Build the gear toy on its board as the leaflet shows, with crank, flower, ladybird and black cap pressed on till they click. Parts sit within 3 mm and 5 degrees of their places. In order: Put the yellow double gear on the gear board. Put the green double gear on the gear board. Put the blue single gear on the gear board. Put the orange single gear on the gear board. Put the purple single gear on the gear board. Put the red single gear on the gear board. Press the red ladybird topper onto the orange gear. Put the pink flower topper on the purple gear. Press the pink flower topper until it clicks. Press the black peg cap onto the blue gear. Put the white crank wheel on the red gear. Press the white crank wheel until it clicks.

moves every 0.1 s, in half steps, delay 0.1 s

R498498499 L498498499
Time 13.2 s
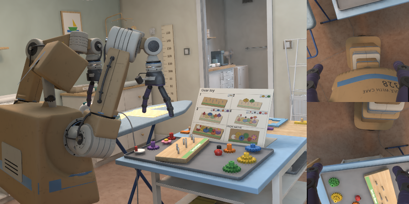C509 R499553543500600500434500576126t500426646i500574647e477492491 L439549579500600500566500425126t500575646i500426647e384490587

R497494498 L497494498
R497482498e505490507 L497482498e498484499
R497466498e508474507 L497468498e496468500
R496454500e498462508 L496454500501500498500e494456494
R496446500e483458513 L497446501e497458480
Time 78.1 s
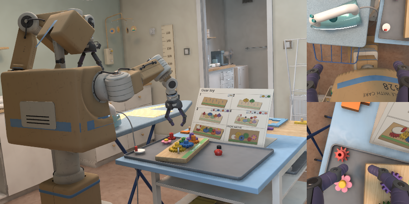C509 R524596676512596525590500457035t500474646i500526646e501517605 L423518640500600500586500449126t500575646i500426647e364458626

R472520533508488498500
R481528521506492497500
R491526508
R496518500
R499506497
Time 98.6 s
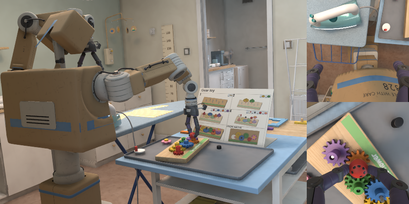C509 R542603640500600500538500408028t500478645i500523645e519516592 L423518640500600500586500449126t500575646i500426647e364458626

R498516496
hold
R496506495
R496496495t500528487i500459479
R496494495t500512496i500481494
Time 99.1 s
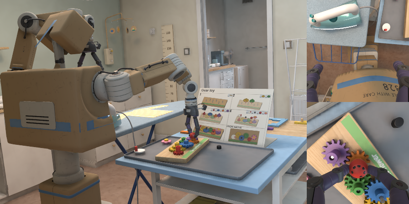C509 R542603640500600500538500408028t500478645i500523645e519516592 L423519641500600500586500449126t500575646i500426647e364458626

Rt500499500i500500501
Rt500498500i500502500
R497496498t500497500i500504500
R497496498
hold
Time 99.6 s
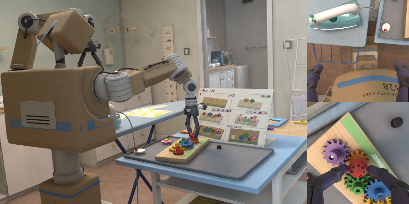C509 R542603639500600500538500408034t500474645i500526646e519516592 L423518640500600500586500449126t500575646i500426647e364458626

Rt500499500
Rt500498500i500502500
Rt500497500
Rt500498501
hold
Rt500499501
R497496498t500496500i500504500
R493474501500496500500t500492500i500509500
R488450505500492500500
R476456514501482498500
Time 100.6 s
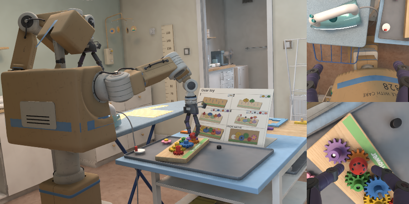C509 R541599640500600500540500408052t500465646i500534646e519515592 L423518640500600500586500449126t500575646i500426647e364458626

R462478522502470497500t500498500
R456492528502464497500
R455496530502464497500
R455496530504464498500
R453496531504462498500
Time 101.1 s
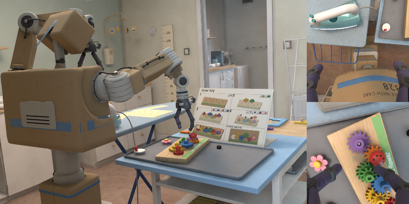C509 R532595647503600502565500424059t500462646i500538646e514510594 L423518640500600500586500449126t500575646i500426647e364458626

R455498530504464498500e479508520
R456498528504464498500e479510520
R455498530504464498500
R455496530505464496500
R456496528505464498500
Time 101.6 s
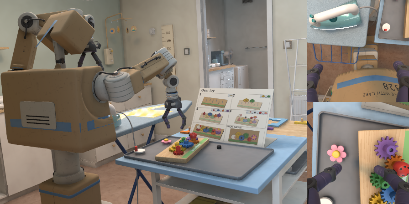C509 R520595656504600506587500451059t500462646i500538646e509510599 L423518640500600500586500449126t500575646i500426647e364458626

R458496529505464498500
R462500527505468498500
R467506522503472499500
R475520516503478499500
R483534509503486499500
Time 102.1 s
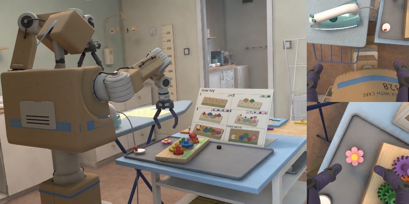C509 R510596664503599511598500479059t500462646i500538646e503509603 L423518640500600500586500449126t500575646i500426647e364458626

R491536504502492501500
R496524500
R498512496
hold
hold
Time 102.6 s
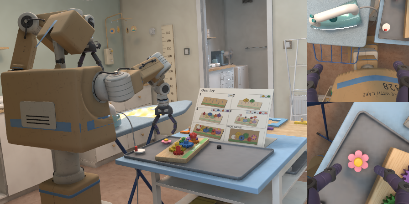C509 R509604665502599512599500484059t500462646i500538646e503514604 L423518640500600500586500449126t500575646i500426647e364458626

R498496499
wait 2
R498516496
R499538497
R499548497
R498544499t500504500i500497500
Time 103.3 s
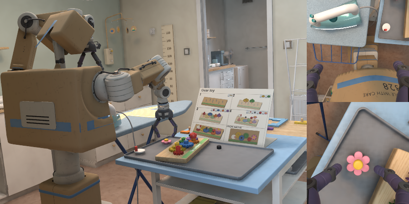C509 R509609665502599512599500484059t500462646i500538646e503517605 L423518640500600500586500449126t500575646i500426647e364458626

R498528499t500509500i500492500
R498512496t500504500i500494500
Rt500502500i500498500
Rt500505500i500495500
hold
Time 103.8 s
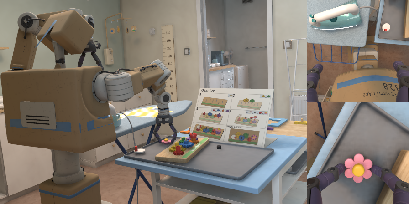C509 R509615665502599512599500484047t500468646i500532646e502522606 L423518640500600500586500449126t500575646i500426647e364458626

hold
Rt500504499i500495499
Rt500509497i500486497
R499498497t500514496i500479494
R501498498t500514496i500478494
Rt500515496i500478494
